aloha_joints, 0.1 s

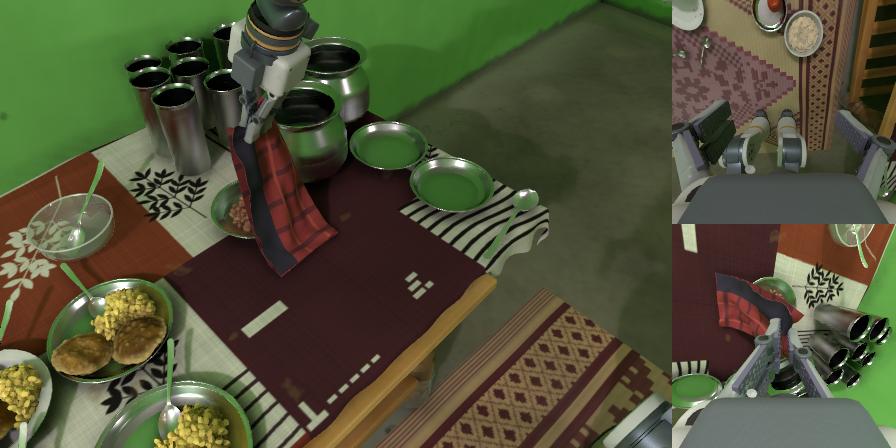R joints 147 107 66 94 -116 -78 -28, 302 -666 212, 11 -35 -93, 31 -88 37, 7. L joints 126 -3 66 99 88 66 -79, 337 -65 131, 0 0 -100, 0 -100 0, 120. Torso joints 250. Camera 553 -131 612, -40 -56 -72, -80 60 -2
[2.202, -0.046, 1.152, 1.725, 1.539, 1.150, -1.370, 1.00, 2.566, 1.864, 1.144, 1.644, -2.021, -1.358, -0.485, 0.06, 0.250]

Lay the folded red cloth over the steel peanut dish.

[2.202, -0.047, 1.152, 1.724, 1.540, 1.150, -1.371, 1.00, 2.531, 1.788, 0.999, 1.493, -2.084, -1.103, -0.445, 0.00, 0.250]
